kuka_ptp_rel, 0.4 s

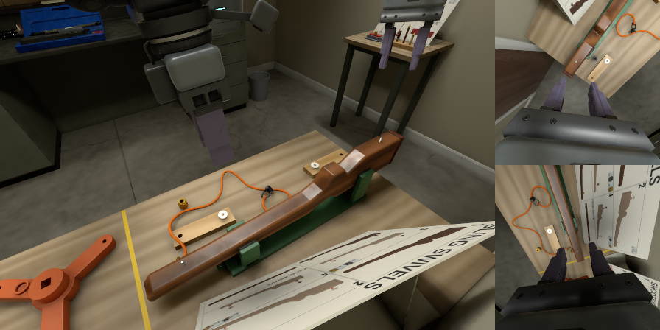R joints 123 28 -120 90 -68 24 -113, 572 -176 336, 14 7 -99, 99 -11 13, 44. L joints 131 42 -126 103 -68 21 -96, 533 258 339, 16 -6 -98, -89 -43 -12, 44. Torso joints 591. Camera 813 -254 528, -65 33 -68, 50 87 -5

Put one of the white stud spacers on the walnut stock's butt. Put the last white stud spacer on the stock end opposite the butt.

R: PTP_REL {A1 -8.83, A2 6.94, A3 2.52, A4 14.90, A5 5.11, A6 -18.81, A7 32.43}
L: PTP_REL {A1 -8.45, A2 2.47, A3 -0.08, A4 12.12, A5 7.82, A6 -17.56, A7 27.31}
SET_torso({t1 -1.5})
